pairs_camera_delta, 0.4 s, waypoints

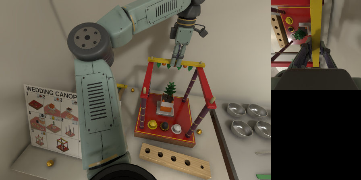R 183 -133 537, 0 72 69, 21 -68 70, 23. Base. Head -14 44. Camera 1346, 0 -72 -70

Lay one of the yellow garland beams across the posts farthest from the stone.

position x=+0 y=-1 z=+0 rotation rx=+0.0 ry=-0.3 rz=+0.2 grip=+17 | base forward=+0 left=+0 turn_left=+0.0
